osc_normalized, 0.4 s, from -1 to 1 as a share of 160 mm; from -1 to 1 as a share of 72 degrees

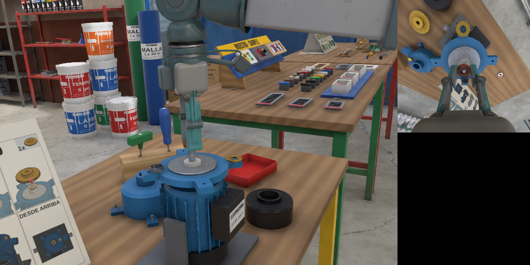R 820 166 241, 1 0 -100, -71 70 0, 28. Base. Camera 490 680 451, 50 -81 -31, -86 -51 -5

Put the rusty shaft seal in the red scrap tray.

[0.072, -0.410, -0.006, 0.000, 0.000, -0.030, 0.48, 0.000, 0.000, 0.000]
